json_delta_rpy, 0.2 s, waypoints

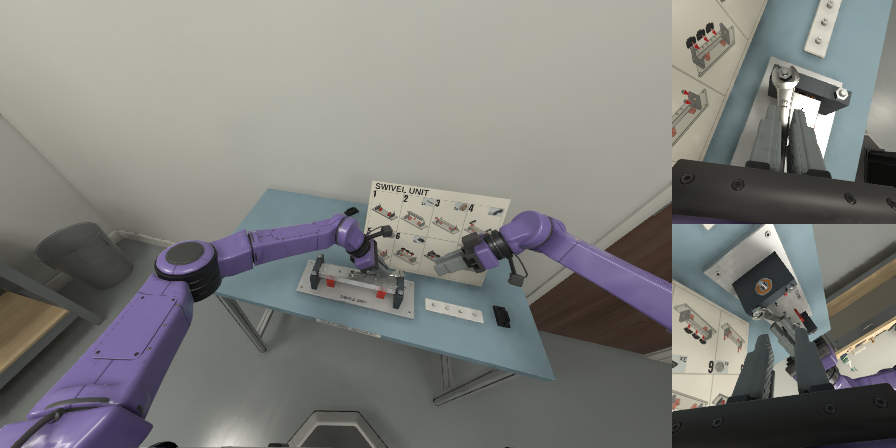R 471 -271 1057, 5 71 -70, -84 41 35, 24. L 515 -140 968, -6 -61 -79, -100 7 2, 13. Base. Camera 130 1 1553, 71 1 -71, 1 -100 0

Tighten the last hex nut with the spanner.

{"right": {"position": {"x": 0.8, "y": -0.2, "z": -0.5}, "rotation": {"roll": 0.0, "pitch": 0.1, "yaw": 0.0}}, "left": {"position": {"x": 2.9, "y": -1.1, "z": -0.2}, "rotation": {"roll": -0.1, "pitch": -0.6, "yaw": 0.3}, "grip": 0.00}, "base": {"forward": 0.1, "left": 0.0, "turn_left": 0.0}}
